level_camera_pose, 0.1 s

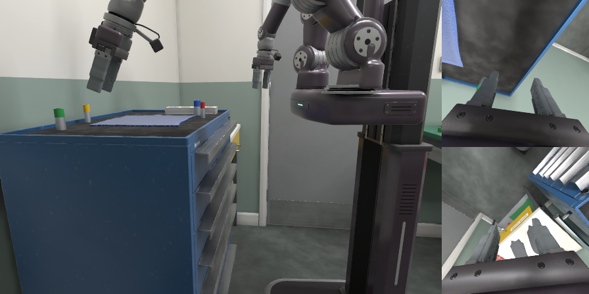R 181 1 1304, -9 99 9, -73 -1 -68, 60. L -273 -5 649, -38 92 -2, 6 0 -100, 60. Base. Camera 1071, 0 21 98, 100 1 0
R545500576491599509427499432060 L432499412462592498506500400060 B500500500

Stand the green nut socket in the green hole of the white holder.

R546500578491599509425500433060 L424499410458591497507500400060
